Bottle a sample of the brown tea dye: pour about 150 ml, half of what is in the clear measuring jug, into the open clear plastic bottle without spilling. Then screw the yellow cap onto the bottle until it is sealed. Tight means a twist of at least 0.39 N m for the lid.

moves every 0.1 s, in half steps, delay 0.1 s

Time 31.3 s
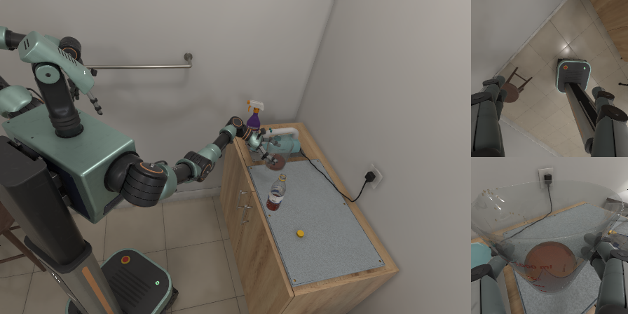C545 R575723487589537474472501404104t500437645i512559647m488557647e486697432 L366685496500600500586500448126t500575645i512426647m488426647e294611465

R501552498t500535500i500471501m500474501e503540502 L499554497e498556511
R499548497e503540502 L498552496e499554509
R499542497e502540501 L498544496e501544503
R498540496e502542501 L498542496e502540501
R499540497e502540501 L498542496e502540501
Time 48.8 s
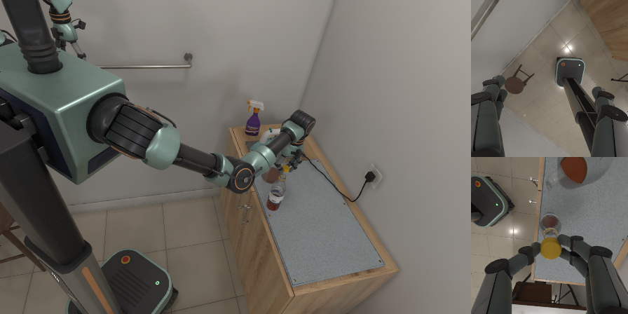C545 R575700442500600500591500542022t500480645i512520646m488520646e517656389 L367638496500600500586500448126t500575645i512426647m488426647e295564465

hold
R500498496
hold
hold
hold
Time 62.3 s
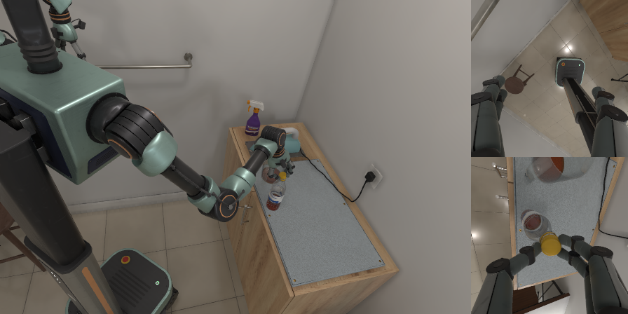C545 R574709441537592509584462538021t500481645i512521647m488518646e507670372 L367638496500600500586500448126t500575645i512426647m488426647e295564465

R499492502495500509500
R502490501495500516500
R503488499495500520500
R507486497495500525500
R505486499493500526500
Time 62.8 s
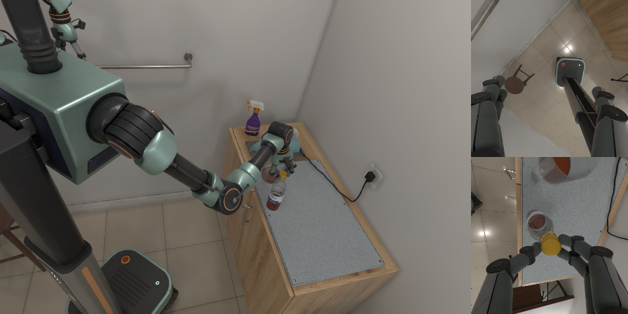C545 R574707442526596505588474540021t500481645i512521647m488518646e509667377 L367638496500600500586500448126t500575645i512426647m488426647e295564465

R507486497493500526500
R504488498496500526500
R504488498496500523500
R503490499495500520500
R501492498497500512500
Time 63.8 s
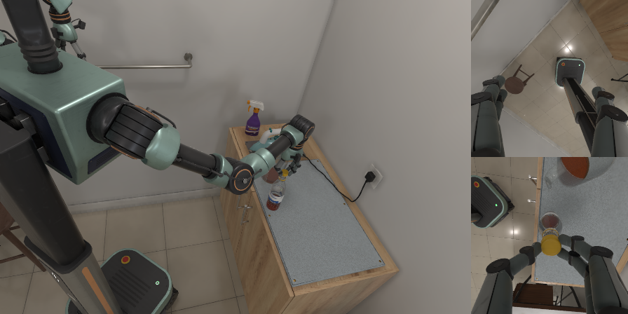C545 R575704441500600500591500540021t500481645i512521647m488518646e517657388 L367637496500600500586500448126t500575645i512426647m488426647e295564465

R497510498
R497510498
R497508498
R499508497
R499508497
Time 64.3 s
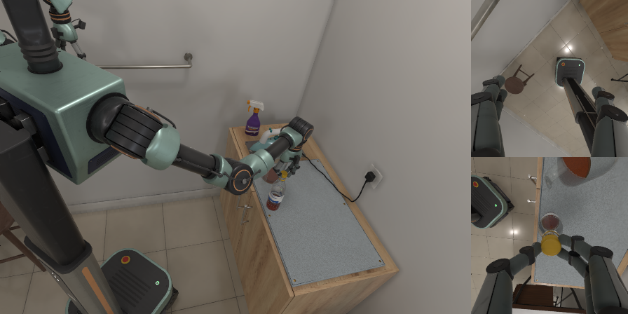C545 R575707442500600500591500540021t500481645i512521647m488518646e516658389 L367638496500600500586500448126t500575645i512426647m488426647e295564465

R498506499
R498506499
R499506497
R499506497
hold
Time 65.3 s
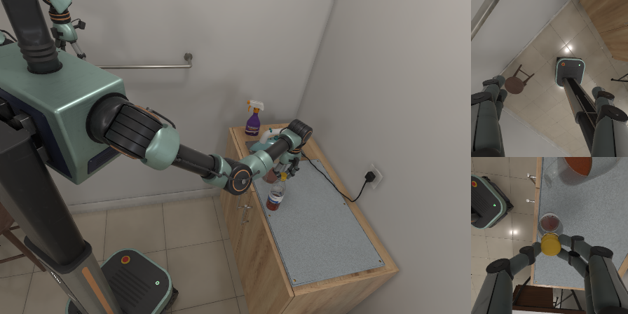C545 R575710442500600500591500540021t500481645i512521646m488517646e516658389 L367638496500600500586500448126t500575645i512426647m488426647e295564465

Rt500499500i500501500m500501500
Rt500498500i500503500m500503500
Rt500497500i500504500m500503500
Rt500496500i500505500m500506500
Rt500495500m500506500
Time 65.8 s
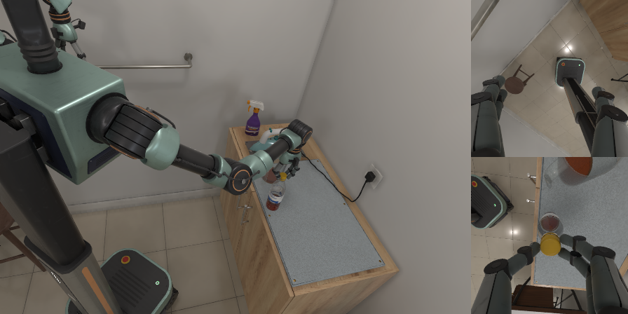C545 R575710442500600500591500540028t500477645i512524647m488520646e516658389 L367638496500600500586500448126t500575645i512426647m488426647e295564465

Ri500501500
hold
hold
hold
R497496501
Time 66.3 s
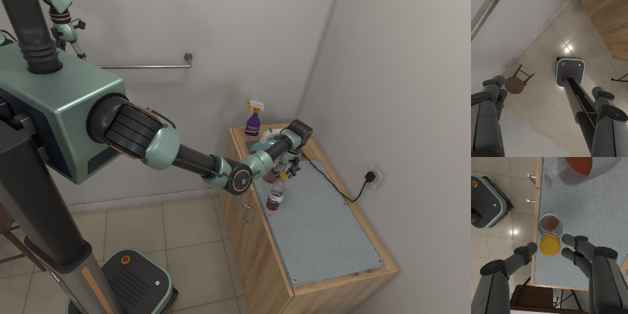C545 R575710442500600500591500540036t500473645i512526647m488526646e516658389 L367637496500600500586500448126t500575645i512426647m488426647e295564465

R496494502t500505500i500495500m500496500
hold
Ri500495500m500496500
Rt500505500i500495500m500496500
Rt500505500i500495500m500496500
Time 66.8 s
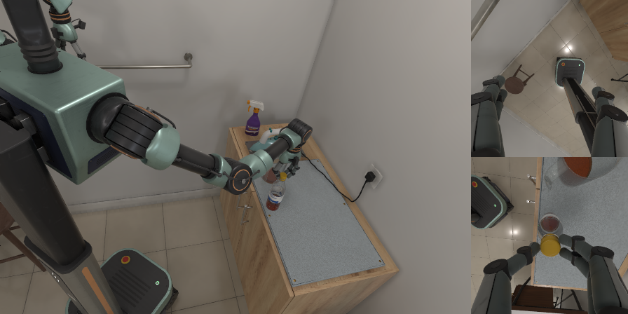C545 R575709442500600500591500540027t500477645i512521647m488522646e515658389 L367638496500600500586500448126t500575645i512426647m488426647e295564465

Rt500499500i500499500m500496500
Rt500503499i500497499m500499500
Rt500515494i500489496m500490497
Rt500527488i500481492m500483493
Rt500531485i500476490m500478491
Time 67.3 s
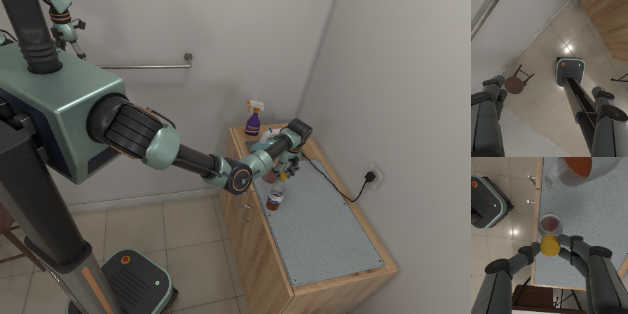C545 R575709442500600500591500540023t500480645i512520647m488520646e516658389 L367638496500600500586500448126t500575645i512426647m488426647e295564465

Rt500529485m500478491
Ri500475490
Rm500478491
hold
hold
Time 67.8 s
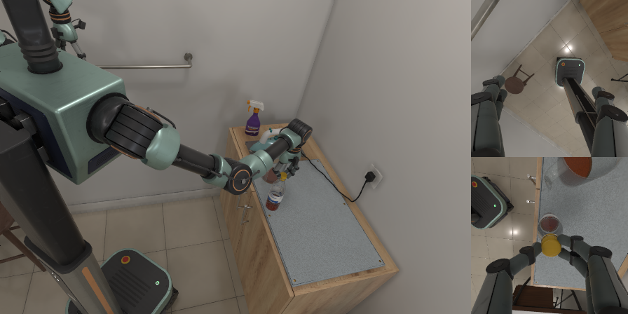C545 R575709442500600500591500540021t500481645i512520646m488519646e515658389 L367637496500600500586500448126t500575645i512426647m488426647e295564465

R499498497
R499504497
R498508499
R498512499
R498514499500510500500
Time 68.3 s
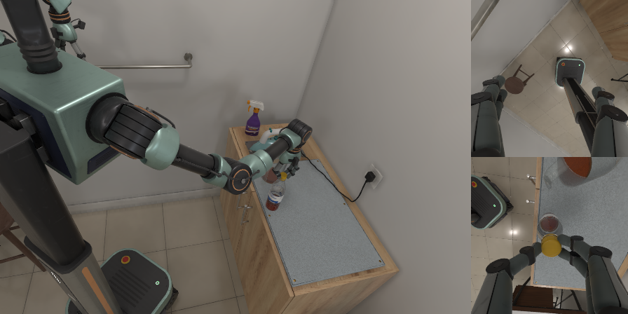C545 R575710442500600500591500540020t500482644i512520646m488519646e515658389 L366637496500600500586500448126t500575645i512426647m488426647e295564465

R498512499500540500500
R498512499499568502500
R498512499499580502500
R498512499499584502500
R498512499499584502500
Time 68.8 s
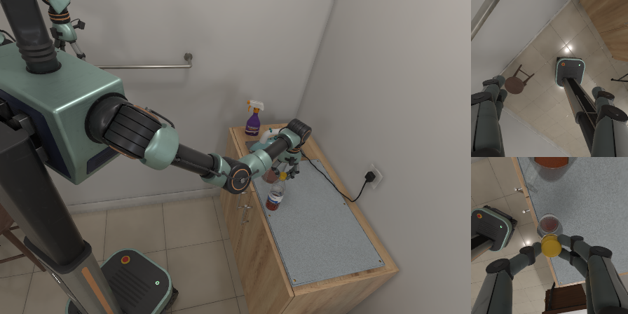C545 R575710443501600500600499495020t500482644i512520646m488519646e515658390 L366638496500600500586500448126t500575645i512426647m488426647e295564465

R498512499499586502500
R498512499499584502500
R500512500500586500500
R500512500500584500500
R500512500501584503500
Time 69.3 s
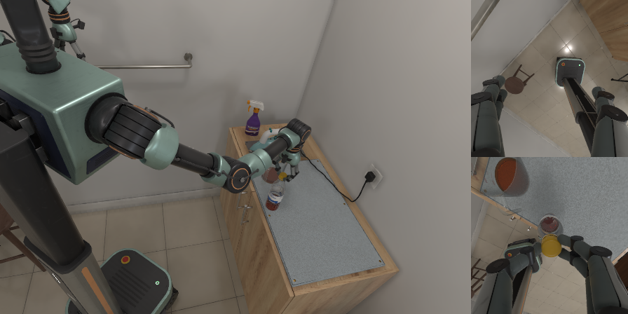C545 R575710443501600500570499429020t500482644i512520646m488519646e515658390 L366638496500600500586500448126t500575645i512426647m488426647e295564465

R500510500501584503500t500527487i500475489
R501512498499584502500
R501512498500582500500
R499510497500582500500
R500512496500586500500
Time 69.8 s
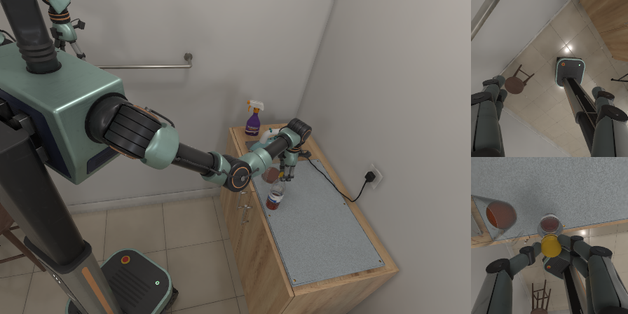C545 R575710444501600500505500400020t500481644i512519646m488519646e515657391 L366638496500600500586500448126t500575645i512426647m488426647e295564465

R500512496501586503500
R500510496501584503500
R502512497499586502500
R502512497500586500500
R500510496500584500500
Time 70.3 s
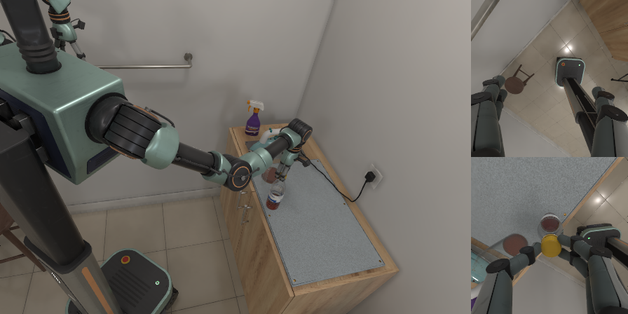C545 R576710444500600500435500424020t500481645i512519646m488519646e516657392 L366638496500600500586500448126t500575645i512426647m488426647e295564465

R500510493500582500500
R501512494499584502500
R501512494499584502500
R499512495500584500500
R499512495500584500500
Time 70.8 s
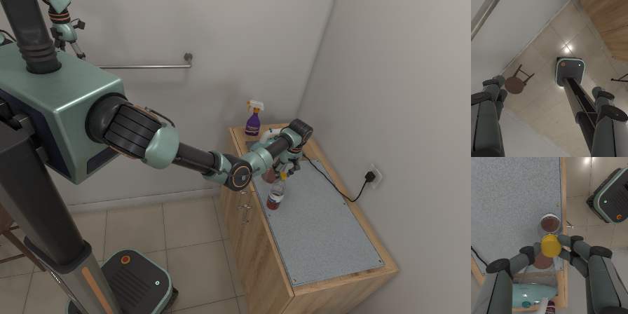C545 R576710443500600500401500487020t500481645i512519646m488519646e516657392 L366638496500600500586500448126t500575645i512426647m488426647e295564465

R500512493499584502500
R500512493499586502500
R497512493500586500500
R497512493500584500500
R497514493499586502500
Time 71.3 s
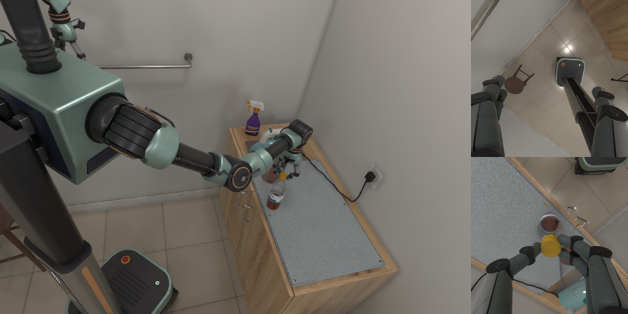C545 R576710443501600501418500558020t500481645i512519646m488519646e516657391 L366638496500600500586500448126t500575645i512426647m488426647e295564465

R497514493499584502500
R497512493497580501500
R497512493497558501500
R498512496499528502500
R498512496
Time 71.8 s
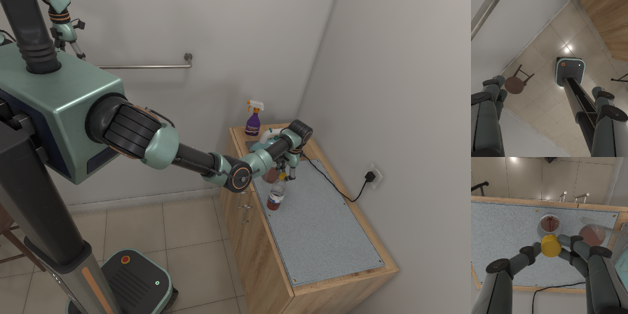C545 R576711442500600500467500594020t500481645i512519646m488519646e516657390 L366638496500600500586500448126t500575645i512426647m488426647e295564465

hold
Lt500497500i500503500m500503500
R499500497 L513508501497500493500t500489500i500511500m500511500
R498484496500496500500 L527520505493502484500t500488500i500512500m500512500
R485468498503486499500 L545536511487500471500t500489500i500511500m500511500
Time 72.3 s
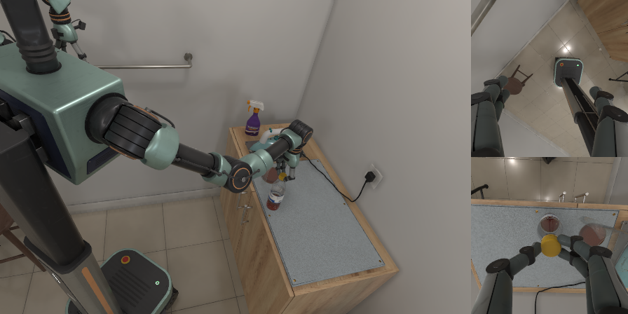C545 R576710442500600500467500595020t500481645i512519646m488519646e516657390 L368639496503600498586496448119t500569646i512433647m488433647e295565466

R469452498507474500500 L553550513483498462500t500492500i500511500m500511500
R453462497507468500500 L549554511485496463500t500494500i500504500m500504500
R444482499507468500500 L540548508487492471500t500495500i500504500m500504500e490622532
R443496501508468502500 L536544505488490477500t500503500e498626522
R442504503511464502500e482522471 L542546504487488476500t500493501i500511500m500511500e509662520
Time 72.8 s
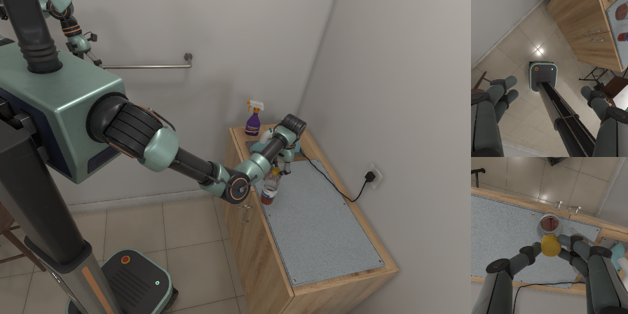C545 R566704443500600505446495584020t500481645i512519646m488519646e514661382 L381651499531594486582466454096t500557646i512444647m488444647e289595478

R437506511512458500500 L550554502484484476500t500498500i500502500m500502500e520672510
R429510518513456501500 L551562500481478477500t500494500i500504500m500504500
R424502526516454500500 L554564500480474479500t500500499i500497500m500497500
R419504531516454500500 L553568497478472482500t500501499
R417498537516456500500 L556568492474468485500
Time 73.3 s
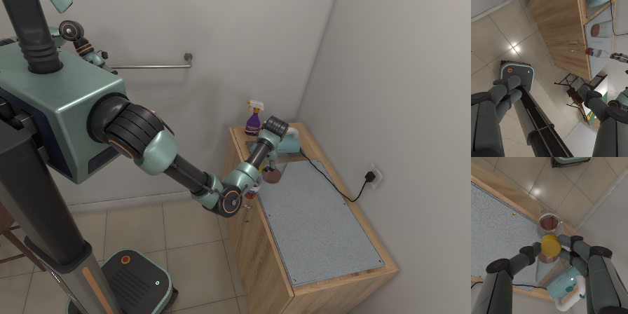C545 R549705448496599516418488557020t500481645i512519646m488519646e509668375 L396666500552583479579444476089t500554646i512448647m488448647e295636479

R418496544518458501500 L561568488469464486500
R416492550520462502500 L569570483465462488500
R421488553517468506500 L572568480460462490500
R422484556516472508500 L582566477454462491500
R421480562515478509500 L596566476445462490500
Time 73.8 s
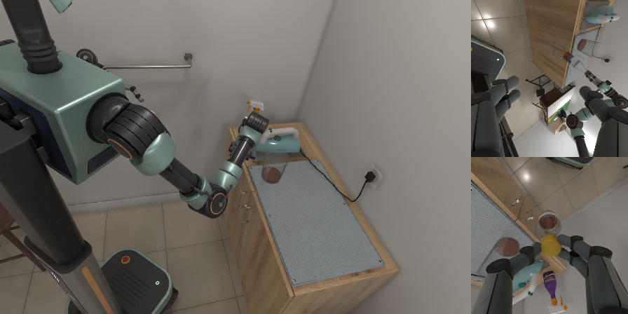C545 R528704461487595528405480524020t500481645i512519646m488519646e499675378 L413684496568568474573435521091t500555645i512447647m488447647e316671464

R420478567513484513500 L609562481440466487500
R421478569511488516500 L616554502439472485500
R417478572513490517500 L619550523442476484500
R417480572512492519500 L610546545452480487500
R421482569510496518500 L595542559462484494500
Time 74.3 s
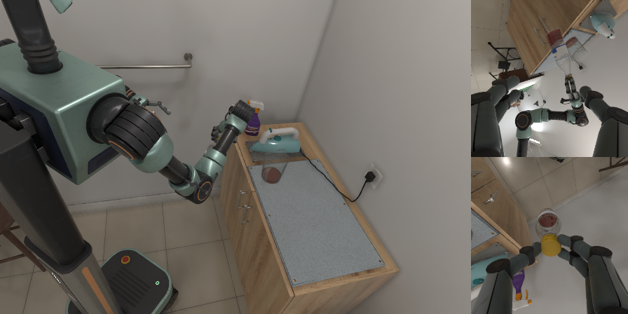C545 R507699479472589536406467509021t500481645i512519646m488519646e487678393 L443699497583543464555453569091t500555645i512447647m488447647e350686450

R428488557507498516500 L581540563470490503500
R437494546507498511500 L576540560474494512500
R454498531505498508500 L570538542477500523500
R470500519503500507500 L563532524480506530500
R484498507 L547522507485508528500
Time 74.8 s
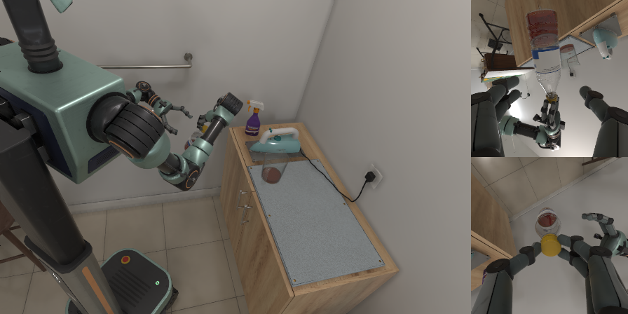C545 R491698492462584539410457505020t500481645i512519646m488519646e475678405 L464710510581540457554478581091t500555645i512447647m488447647e374678466

L532514498492508525500
R498496496 L513506494495506516500
hold
hold
Rm500477490
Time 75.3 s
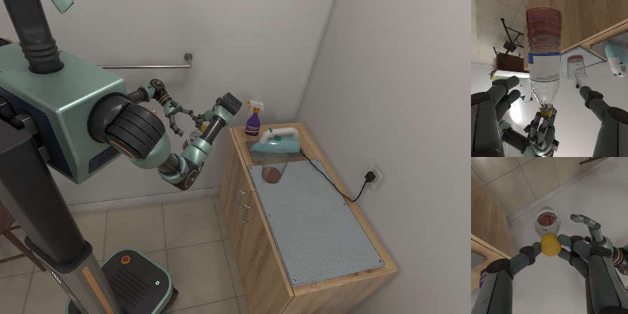C545 R490698493461583540410456505021t500481645i512519646m488519646e474678406 L470713510572548450561492579091t500555645i512447647m488447647e385669474

hold
hold
L498496496
hold
hold
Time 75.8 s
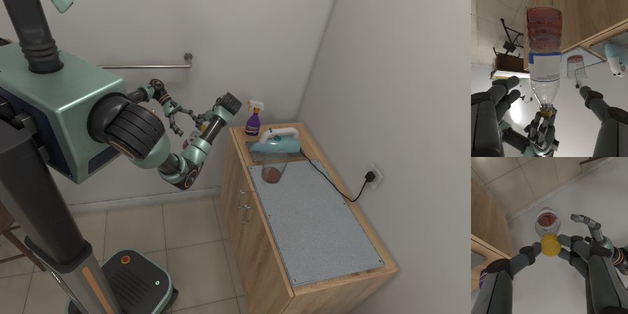C545 R490698493461583540410456505020t500481645i512519646m488519646e474677406 L470713510572548450561492579091t500555645i512447647m488447647e384669474

hold
L505510484497498498500
L515522472490496497500
L527530463490496497500
L537526466t500494500i500503500m500503500
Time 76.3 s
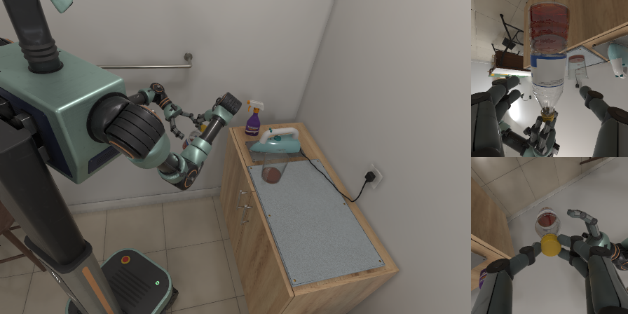C545 R490698493461583540410456505020t500481645i512519646m488519646e474678406 L472716507573545449559494580091t500555645i512447647m488447647e385670473

L538524467i500504500m500504500
L534518474500500500500
L518508485t500501500i500499500m500499500
Lt500493500i500505500m500505500
Lt500501500i500502500m500502500
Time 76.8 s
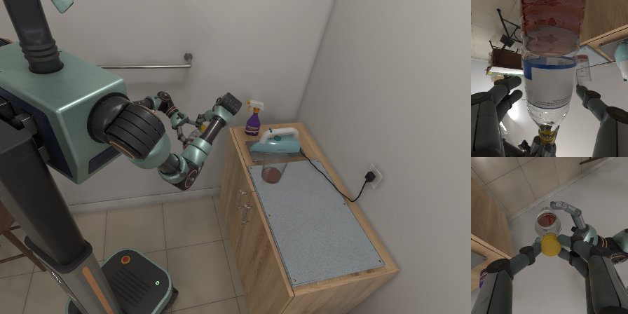C545 R490698493461583540410456505020t500481645i512519646m488519646e474677406 L480721501574544449559495581084t500551645i512449647m488449647e390667472

L495498497t500495500i500506500m500506500
Lt500485499i500513499m500513499
Lt500495500i500506500m500506500
Lt500493500i500512500m500512500
Lt500492500i500512500m500512500
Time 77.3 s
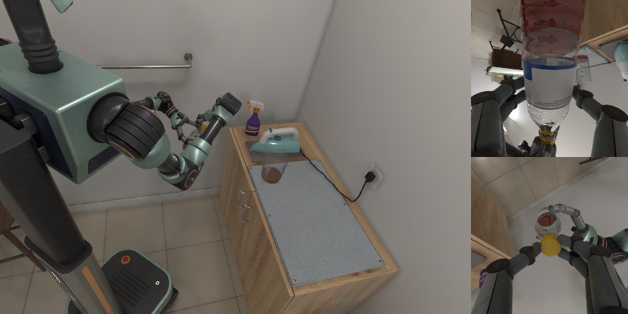C545 R490698493461583540410456505020t500481645i512519646m488519646e474678406 L479721501574544449559495581062t500539645i512460647m488460647e390667472

Lt500491499i500506499m500506499
Lt500479495i500512497m500512497
Lt500468490i500520495m500521495
Lt500469490i500522495m500523495
Lt500468490i500525494m500526494
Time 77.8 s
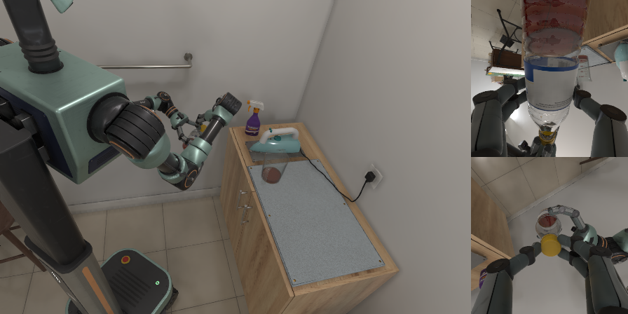C545 R490698493461583540410456505020t500481645i512519646m488519646e474678406 L479721501574544449559495581054t500535645i512465646m488464646e390667472

Li500526494
hold
Li500525494
hold
hold
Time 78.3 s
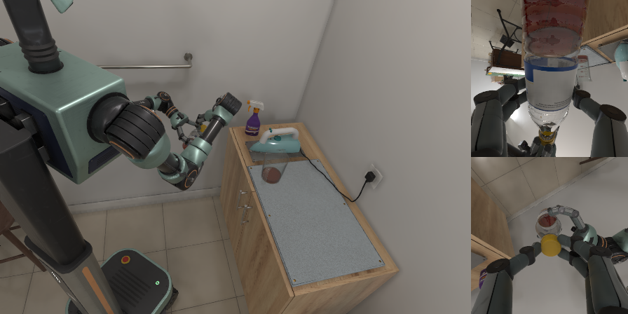C545 R490698493461583540411456505020t500481645i512519646m488519646e474678406 L479721501574544449559495581052t500535645i512466646m488465646e390667472

L498496496
hold
hold
R498498499498510503500
R498498499493518508500
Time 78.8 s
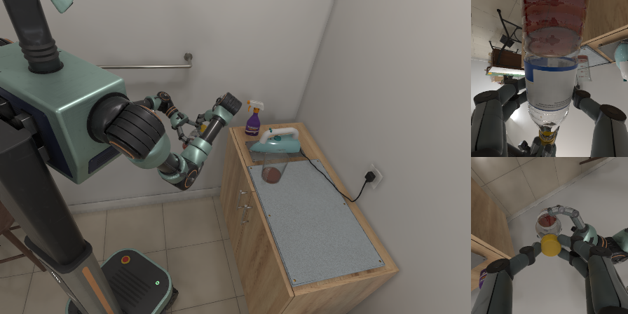C545 R490698493461583540411455505020t500481645i512519646m488519646e474678406 L479721501574544449559495581052t500535645i512466646m488465646e390668471

R498498496490522508500
R498498496490524508500
R497498498490524508500 L497496498
R498498499489526510500
R499498497489524510500
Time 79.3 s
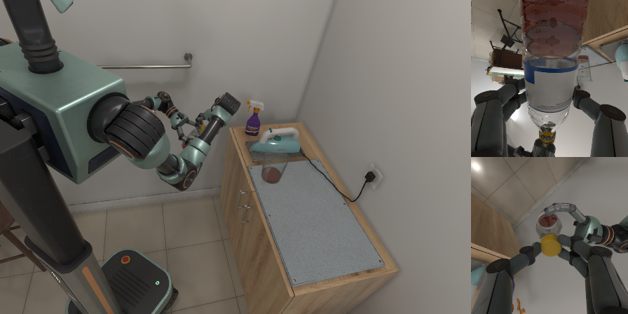C545 R490698493463584541417450527020t500481645i512519646m488519646e473678405 L479721501574544449559495581051t500534645i512466646m488466646e390667472

R499498497490524508500
R499498497492520505500
R498498499495514504500
R498498499495510504500t500527487i500477491m500476489
R499498497496508502500
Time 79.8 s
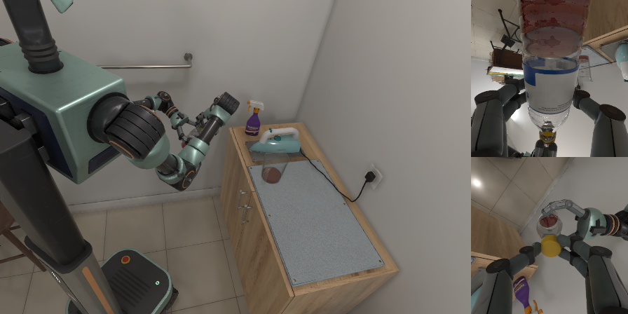C545 R490698493464584541426448542020t500481645i512518646m488519646e472678405 L479721501574544448559496581050t500534645i512467646m488467646e390667472

R499498497496508502500
R498498499498510503500
R498498499498510503500
R498498499496510502500
R499498497495510504500
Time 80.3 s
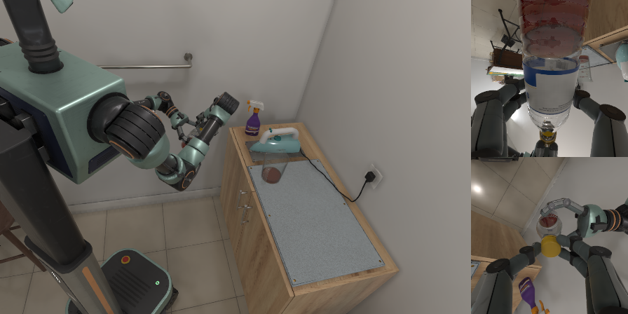C545 R490698493465584541430447548020t500481645i512518646m488519646e472678405 L479721501573544448559496580050t500534645i512467646m488467646e390667472

R498498499495510504500
R499500497496510502500
R498498499496510502500
R498498499496510502500
R498498499495510504500
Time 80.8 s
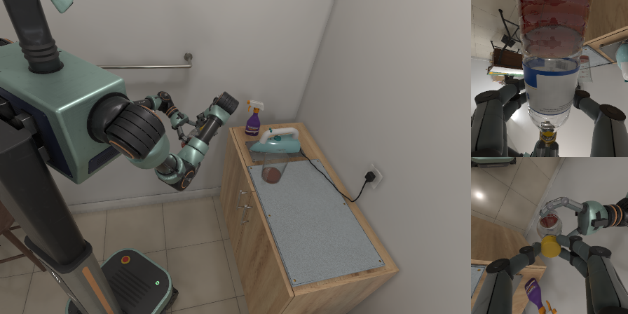C545 R490698493466585541435447555020t500481645i512517645m488520646e471678405 L479721501573544448559496580050t500534645i512468646m488468646e390667472

R499498497495510504500i500479492m500475488
R499498497496510502500
R499498497496510502500
R498498499496512502500
R498498499495510504500 Lt500469490i500521495m500522495
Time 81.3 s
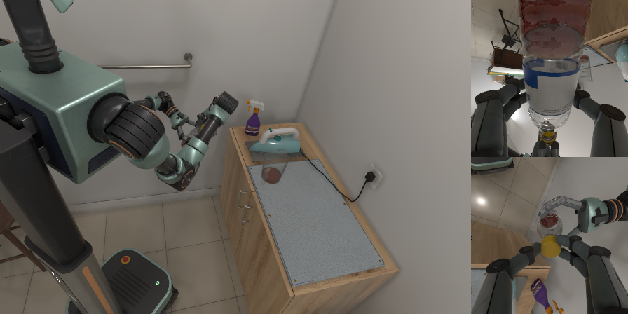C545 R490698493466585540440447561020t500481645i512517645m488520646e471678406 L479721501573544448559496580049t500534645i512468646m488468646e390667472

R498500499495510504500
R499500497496510502500
R499498497496512502500
R498498499495510504500i500481493
R498498499495510504500
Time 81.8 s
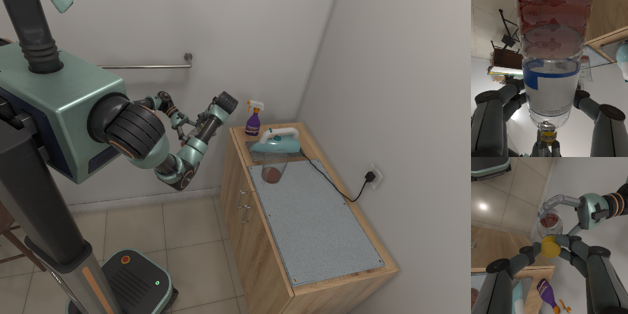C545 R490698492467585540447448567020t500481645i512516645m488520646e471678406 L479721501573544448559496580049t500534645i512468646m488468646e391667472

R498498499496510502500
R498500499496512502500
R499496497500498500500 L498496496500500500500
R499496497
hold
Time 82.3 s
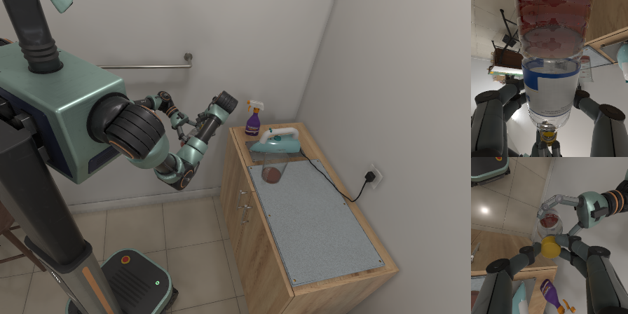C545 R489697492466585540448448568020t500481645i512516645m488520646e471678406 L479721501572544447560497580049t500534645i512468646m488468646e391666473

L498498499
hold
R498498499499504502500
R498498499495512504500
R499498497491522507500
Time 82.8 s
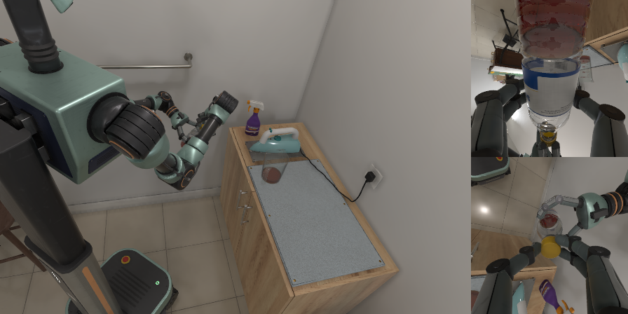C545 R489697493466585540449448569020t500481645i512516645m488520646e471678406 L479721501573544447560497580049t500534645i512468646m488468646e391666473

R498498496490526508500
R498498496490526508500
R498498499491520507500t500528486i500486495m500473487
R498498499494514506500
R500498500495510504500
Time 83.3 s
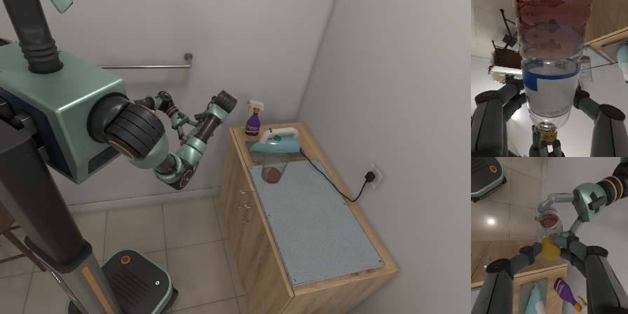C545 R489697492468586539466451580018t500481645i512513645m488521646e470678406 L479721501573544447560497580049t500534645i512468646m488468646e391666473

R501498498496508502500
R499498497496508502500i500489496m500472487
R499498497496508502500
hold
hold
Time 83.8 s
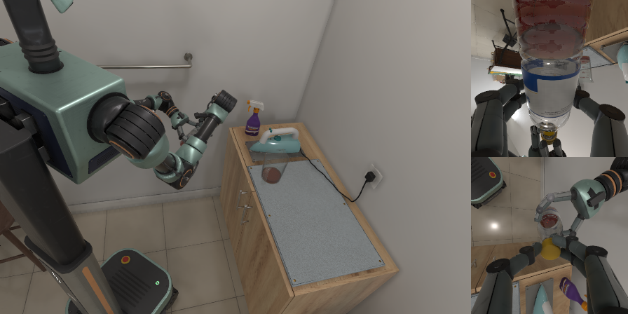C545 R489697492468586539473452584018t500481645i512512645m488521646e470678407 L479721501573544447560497580049t500534645i512468646m488468646e391666473

Rt500520492i500493498m500479492
Rt500506498i500498499m500494498
Rt500499500i500501500m500501500
Rt500498500i500502500m500502500
R498498499500502500500t500497500i500504500m500503500
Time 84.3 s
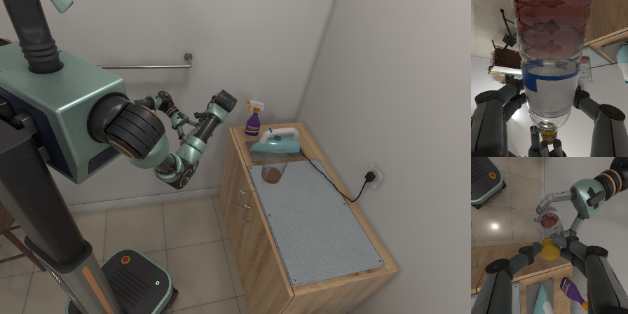C545 R489697492468587539473453584021t500479645i512513645m488522646e470678407 L479721501573544447560497580049t500534645i512468646m488468646e391666473

Rt500496500i500506501m500504500
Rt500490500i500517501m500509500
R499500497t500492500i500518501m500506500
Ri500518501m500503500
Ri500507501
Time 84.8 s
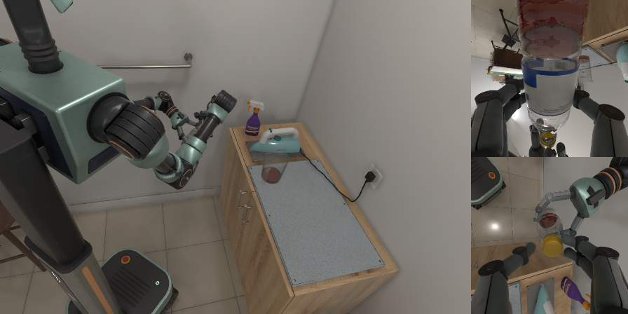C545 R489698492468587539474453584042t500470646i512529646m488530646e470678407 L479721501573544448559496580049t500533645i512467646m488468646e391667472

Ri500500501
Ri500496500
hold
hold
R498496499503484495500i500499500
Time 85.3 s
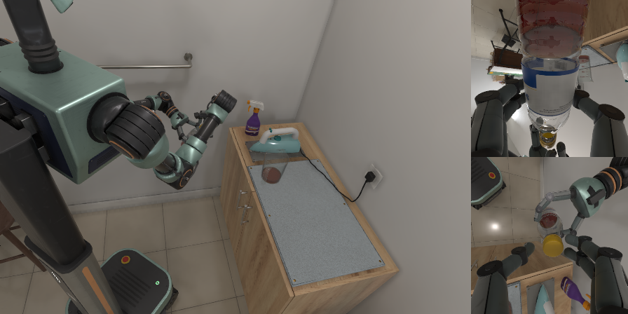C545 R489698492468587539474453584044t500469645i512531646m488530646e470678406 L479721501573544448559496580049t500533645i512467646m488468646e391667472

R498496499509466489500
R499498502515454486500
R499500502516450484500
R499498502516448484500
R499496502516448484500
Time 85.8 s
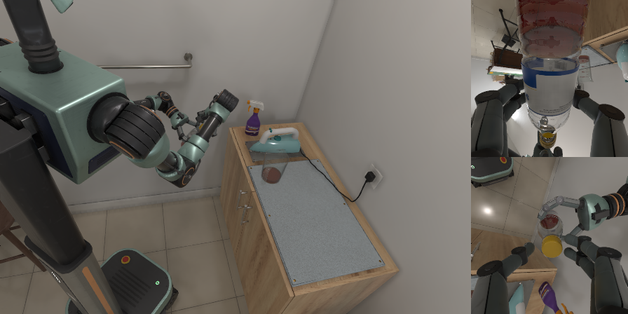C545 R489698493465586536443450565044t500469645i512530646m488530646e471677408 L479721501573544448559496580049t500533645i512467646m488468646e391667472

R499496502515452486500
R497498501512458488500t500504500i500496500m500496500
R498498499506476494500t500505500i500495500
Rt500505500m500496500
Rt500505500i500495500m500496500
